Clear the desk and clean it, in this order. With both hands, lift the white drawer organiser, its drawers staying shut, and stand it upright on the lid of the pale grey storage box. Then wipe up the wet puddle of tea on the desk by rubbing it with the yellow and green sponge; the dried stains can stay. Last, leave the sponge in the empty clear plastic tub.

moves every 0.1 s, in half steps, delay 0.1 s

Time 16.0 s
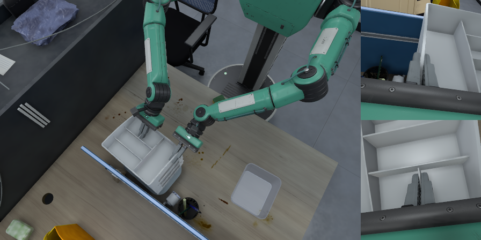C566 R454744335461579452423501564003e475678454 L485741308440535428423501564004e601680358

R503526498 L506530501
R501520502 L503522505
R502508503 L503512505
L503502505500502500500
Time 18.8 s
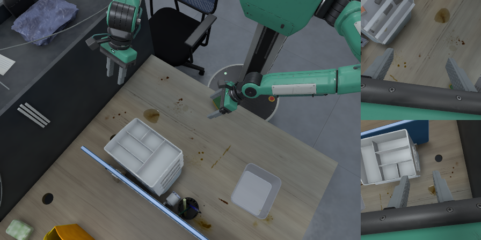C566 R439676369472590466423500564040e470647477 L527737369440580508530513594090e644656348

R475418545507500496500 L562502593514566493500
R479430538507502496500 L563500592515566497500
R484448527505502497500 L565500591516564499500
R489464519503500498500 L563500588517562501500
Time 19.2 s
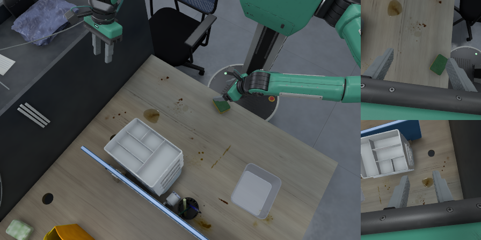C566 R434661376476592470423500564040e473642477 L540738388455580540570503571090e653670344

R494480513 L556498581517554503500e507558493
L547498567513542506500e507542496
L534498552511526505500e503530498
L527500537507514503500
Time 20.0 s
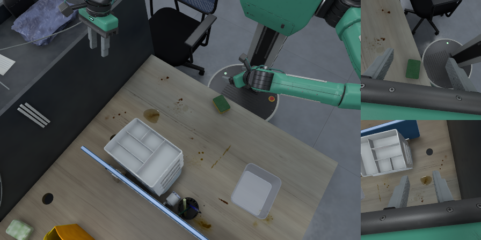C566 R433659378476593471423500564040e473641477 L552738405470573561590500544090e656680343

hold
hold
R502498503 L501500502
L499502503
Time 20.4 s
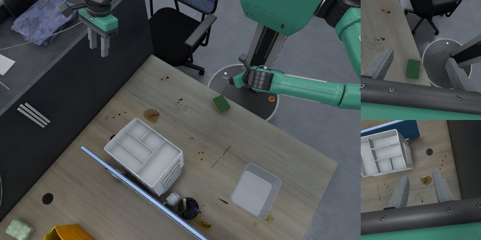C566 R433659378476593471423500564040e473641477 L552738405470573561590500545090e656680343

R501500504
hold
R502498503 L501498502
hold
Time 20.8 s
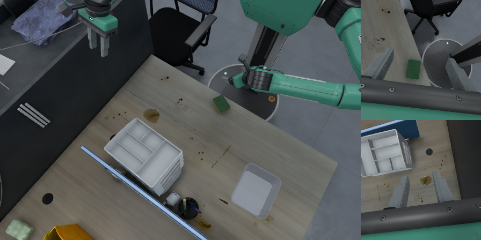C566 R432659378476593471423500564040e473641477 L551738405470573561590500545090e655680343

R504498502
R504504502e505508489 L501504502e496508501
R502514503e505516489 L501514502e496518501
R502524503e504528488 L501524502e497528499
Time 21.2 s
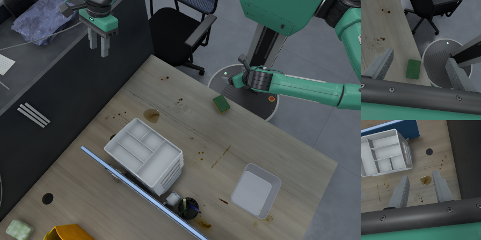C566 R432661378476593471423500564040e473642478 L551740405470573561590500545090e655681343

R503530501e504536488 L501532502e497536499
R503540501e502544489 L501540502e497544499
R504546502e501548490 L503548501e497550499
R502554503e498554494 L503554501e497554499
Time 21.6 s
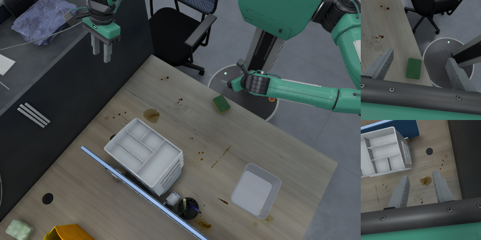C566 R432668378476593471423500564040e473648477 L551747405470573561590500545090e655687343

R502552503e500552493 L502552503e497554499
R502548503e501550490 L501546502e497552499
R504542502e502548489 L501542502e497548499
R504540502e504546488 L501542502e497546499
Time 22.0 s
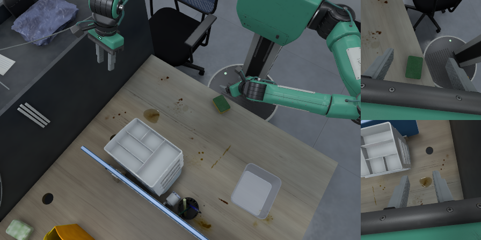C566 R432679378476593471423500564040e473658478 L551758405470573561590500545090e655698343

R504542502e504548488 L502544503e497548499
R502542503e504550488 L501544502e497548499
R501544502e502550489 L503544501e497550499
R501540502e504546488 L503540501e497546499
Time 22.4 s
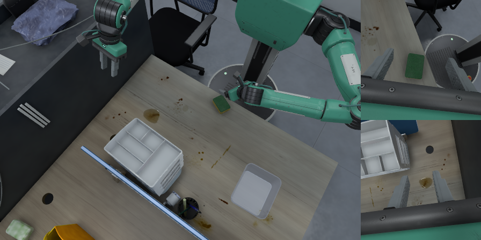C566 R432688378476593471423500564040e473668478 L551768405470573561590500545090e655707343

R504542502e502546489 L501542502e497546499
R504542502e503548491 L501542502e497548499
R502544503e503550491 L501546502e497550499
R501544502e502548489 L501544502e497548499
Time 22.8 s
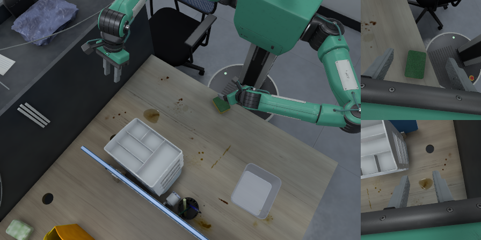C566 R432699378476593471423500564040e473680478 L551778405470573561590500545090e655719343

R502540503e502546489 L501540502e497546499
R502542503e503546491 L501542502e497546499
R504542502e503548491 L503542501e497548499
R503542501e502548489 L503544501e497548499
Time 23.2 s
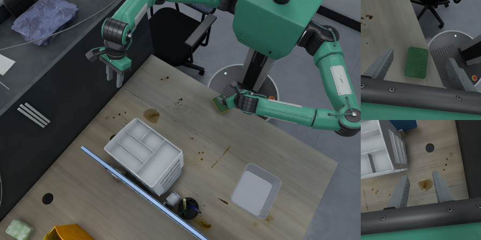C566 R432709378476593471423500564040e473689478 L551788405470573561590500545090e655729343

R503540501e502546489 L501540502e497546499
R502542503e502546492 L501542502e497546499
R502542503e503546491 L501542502e497546499
R502542503e503548491 L501544502e497550499
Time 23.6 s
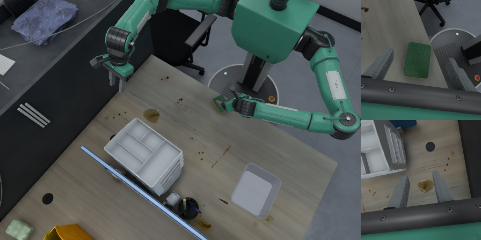C566 R433717378476593471423500564040e473696478 L551796405470573561590500545090e655735343

R503538501e504548488 L501540502e497548499
R501534502e506546487 L503534501e500544500
R502526503e506536487 L503524501e500534500
R502516503e503524491 L501516502e498522501
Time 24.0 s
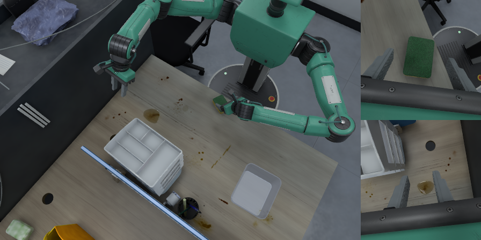C566 R432725378476593471423500564040e473706477 L551804405470573561590500545090e655745343

hold
L501502502
hold
hold
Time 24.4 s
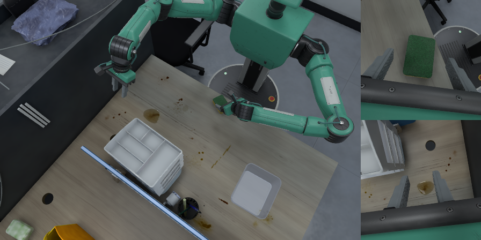C566 R432726378476593471423500564040e474708477 L551805405470573561590500545090e655747343

hold
L501520509
L499540517
L497560521
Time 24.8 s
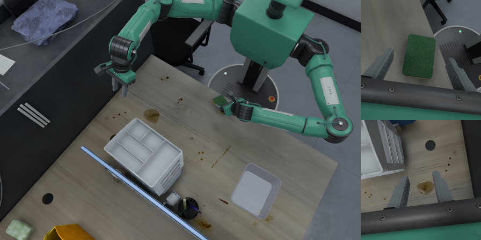C566 R432726378476593471423500564040e473708477 L551810406470573561590500545090e654749342

L496566519
L497558514
L498542508498498501500
L499520503
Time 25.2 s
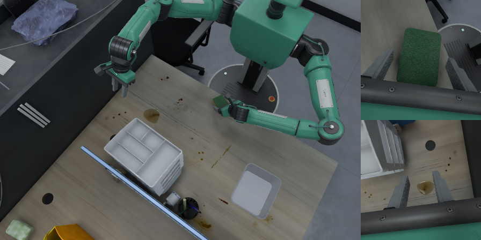C566 R432726378476593471423500564040e473708477 L550822409469573561589500545090e650755342

hold
L501498502500500500500
L501498502500500500460
L501498502500500500460
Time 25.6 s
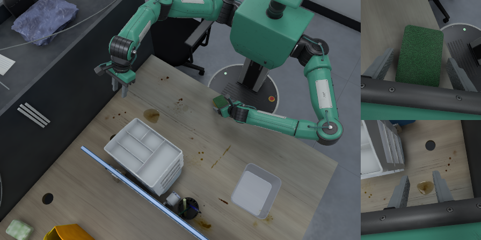C566 R432726378476593471423500564040e473708477 L550822409469573561589500545078e650756342

L503498501500500500465
hold
L501500502
hold
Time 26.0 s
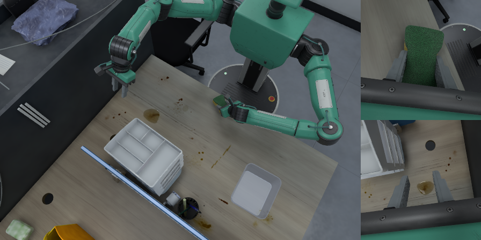C566 R432726378476593471423500564040e473708477 L550822409469573561589500545045e650756342

hold
hold
hold
hold
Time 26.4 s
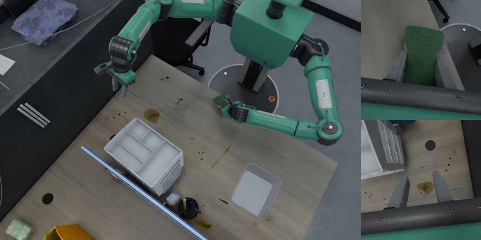C566 R432726378476593471423500564040e473708477 L550822409469573561589500545045e650756342

L500476500e499486498
L494452499500498500500e500470500
L466440496497492499500
L433444494496482498500
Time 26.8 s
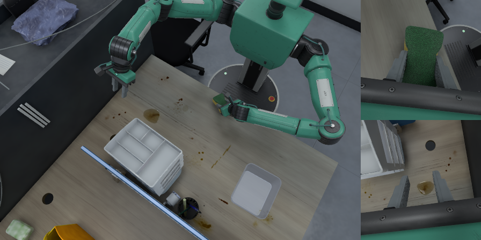C566 R433727378476593471423500564040e474709477 L548815409468573560588500547045e649750343

L402462490495472496500
L390488489494466494500
L383500486494462494500
L382500485495460496500e403454531
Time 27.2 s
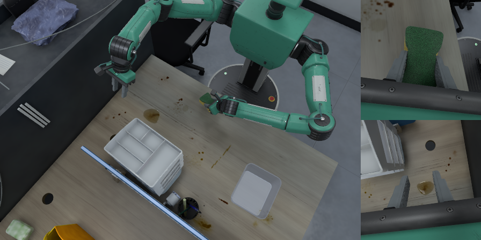C566 R432727378476593471423500564040e474709477 L525810406459577549575499566045e631742346

R504498502 L382500485497460499500
L382500485496460501500
L384502484496460501500
L382498482497458502500
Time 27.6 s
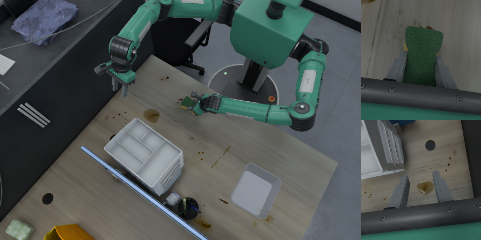C566 R432727378476593471423500564040e473708477 L500810403448578533553500585045e611733355

L382498482498458504500
L382498482499460506500
L385498482502462506500
L385498482500460507500e408500582
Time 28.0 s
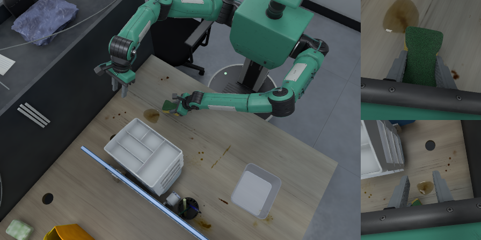C566 R432727378476593471423500564040e473708477 L475810399439577517528500596045e592729369

L385504482501460509500e411518583
L391510484499462510500e424552570
L425536488500474507500e451584538
L464556493e472594512
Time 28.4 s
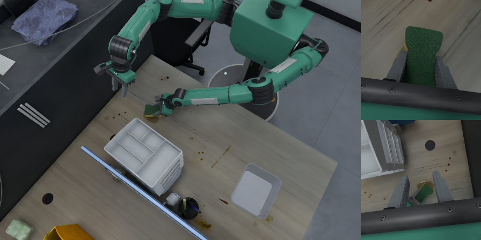C566 R432727378476593471423500564040e474708477 L453814396432574502503500600045e576738383

L489556495e487582499
L501542497e497562495
L503522501e502538496
L506508501500498500500
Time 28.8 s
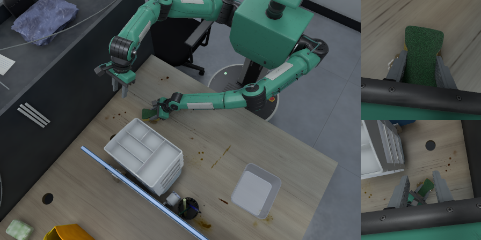C566 R432726378476593471423500564040e474708477 L451822396432573501502500600045e576749382

hold
hold
L494504487
L487504470
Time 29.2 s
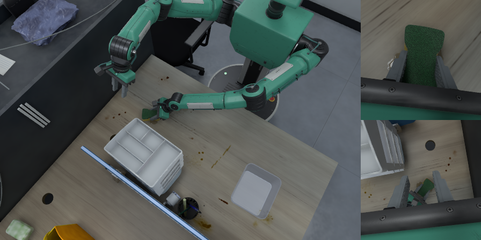C566 R432727378476593471423500564040e474708477 L451822395432573501502500600045e575750382

L498504451
L517504443
L534502468
L542502506
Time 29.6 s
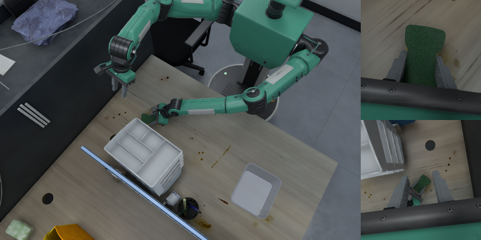C566 R432727378476593471423500564040e474708477 L452823387432573501502500600045e578752378

L538502542
L529502565
L510502577e486490519
L495502575e478514524
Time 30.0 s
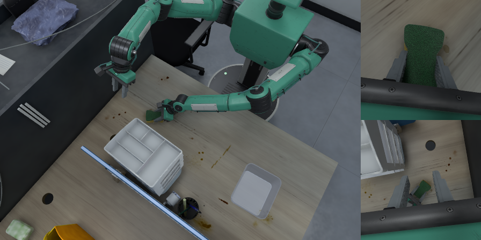C566 R432727378476593471423500564040e473708477 L457823395432573501501501600045e579745378

L479504559
L468502543
L462502511
L461502485
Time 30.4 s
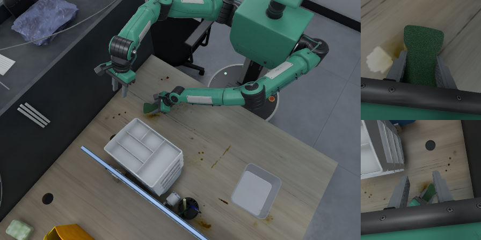C566 R432727378476593471423500564040e473708477 L452823405432573501501501600045e574747384

L469502456
L481502436
L499504426
L515502425
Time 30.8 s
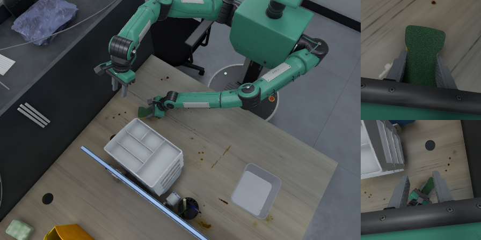C566 R432727378476593471423500564040e474708477 L446823395432573501502500600045e573757385

L531502439
L540502459
L546502489
L547502517
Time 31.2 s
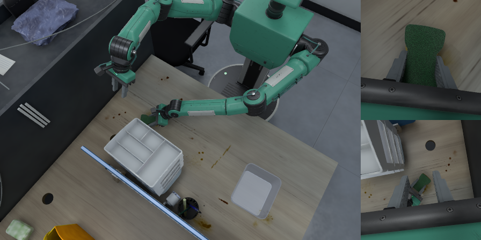C566 R432727378476593471423500564040e474708477 L451823386432573501501500600045e577757379

L540502546
L529502565
L509502575
L494502574
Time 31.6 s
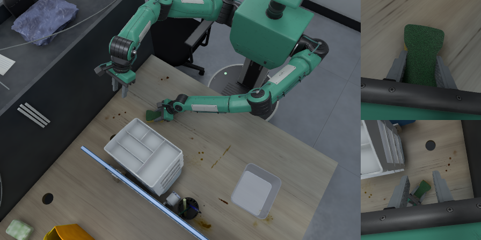C566 R432727378476593471423500564040e473708477 L457823397432573500501501600045e579748377

L479502562e469506540
L468502543e467520541
L463502513e474534534
L461502485
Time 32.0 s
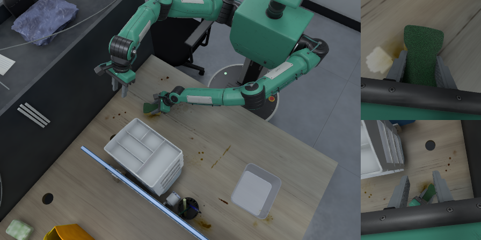C566 R432726378476593471423500564040e473708477 L452823406432573501501500600045e574748383

L470502455
L481502436
L498504425
L515502425
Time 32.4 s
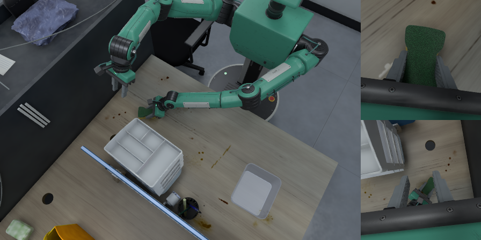C566 R432727378476593471423500564040e474708477 L446823395432573501502500600045e573757385

L531502439
L541496456
R504498502 L548460475
L555424485
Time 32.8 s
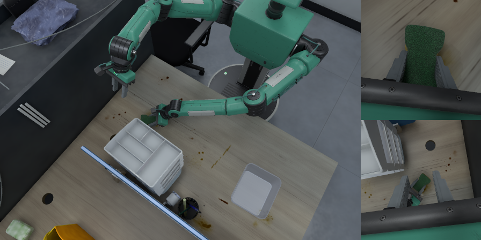C566 R432727378476593471423500564040e474708477 L451822385432573501501500600045e578757379

L569414481499496498500
L580428469502492496500
R503498501 L592446454504484495500e567430453
L598462445504478492500e567432460
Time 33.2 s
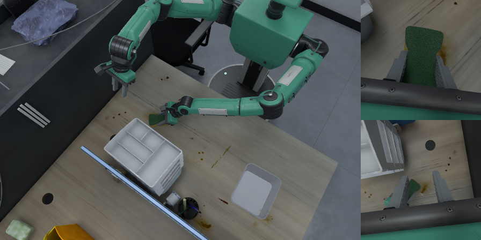C566 R432727378476593471423500564040e473708477 L465806380433574498497499600045e589741368

L601470443503476491500
R504498502 L601472443503474491500
L602470440504472492500
L602470440504472492500e573456476
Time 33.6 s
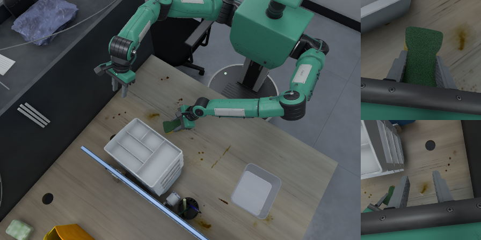C566 R432727378476593471423500564040e473708477 L486800368438578489479498598045e605726361

L600470441503472491500e572458481
L603470442502472492500e574460485
L601472443503472493500e575466486
L600470441503472493500e576470488
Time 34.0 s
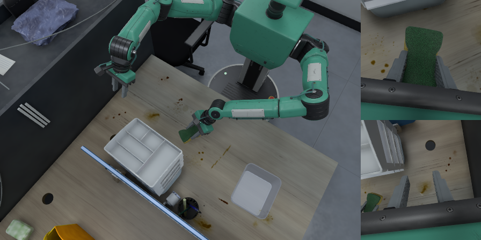C566 R432727378476593471423500564040e473708477 L509793354446581477457497590045e625714356

L599472439501472494500e574476489
L599474437501472494500e575480491
L596480434501472497500e570486494
L591484430501472497500e569496492
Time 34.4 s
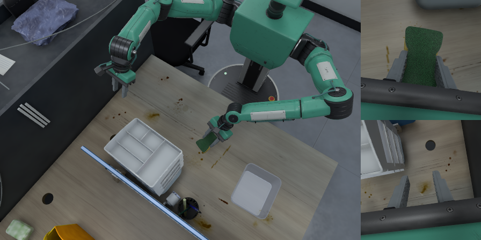C566 R432727378476593471423500564040e473708477 L527789342453583469442497581045e638710354

L588490423499472496500e570522482
L585494418498472497500e564528481
L582500414497472499500e556526487
L580500414497472499500e555536485
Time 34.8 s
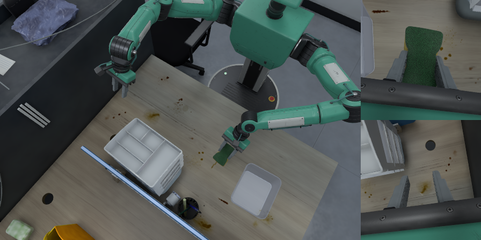C566 R433727378476593471423500564040e473708477 L547787323463583459425499566045e657713351

L578500415497474499500e552538487
L578500415497476499500
L578500415497484499500
L576500419
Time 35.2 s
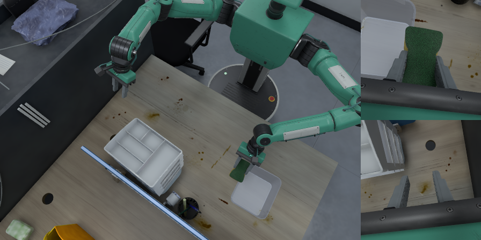C566 R433727378476593471423500564040e473708477 L561787307470583453415500553045e666718350

L565502428e540520500
L554500440e532524498
L539498457e526532495
L531500470e518530495
